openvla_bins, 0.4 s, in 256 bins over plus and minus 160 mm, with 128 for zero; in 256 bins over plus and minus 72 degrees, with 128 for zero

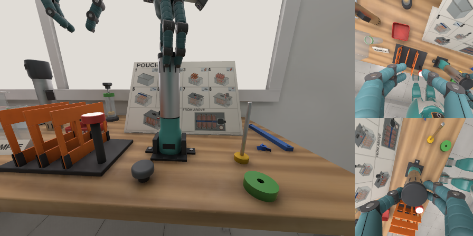R -18 -123 255, 0 96 26, 28 25 -93, 38, tips 0 -28 145, 12 27 146, -12 27 146. L -230 -220 273, 0 97 26, 98 -5 17, 31, tips 0 25 145, 12 -23 146, -12 -23 146. Base. Camera 166, 0 -97 -26

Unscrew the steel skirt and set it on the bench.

128 128 127 128 48 106 47 128 128 128 128 128 128 128 128 128 128 128 128 128 128 128 63 128 128 128 128 128 128 128 128 128 128 128 128
